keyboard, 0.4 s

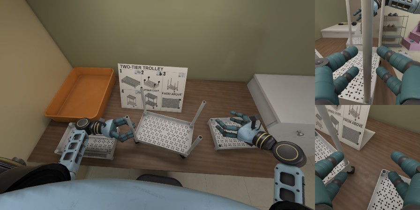R 309 503 255, -39 50 77, 89 -1 45, 70, tips 19 -43 131, 19 43 131, -19 43 131, -19 -43 131. L -124 551 231, 100 1 -6, -6 0 -100, 27, tips 19 21 131, 19 -22 131, -19 -22 131, -19 22 131. Base. Head 8 56. Camera 748, 0 83 56, 100 0 0

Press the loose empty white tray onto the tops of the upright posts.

R> d1 f1 x6 thumb 0 7 0 index 0 -6 0 middle 0 -6 0 ring 0 6 0 L> a4 thumb -1 0 0
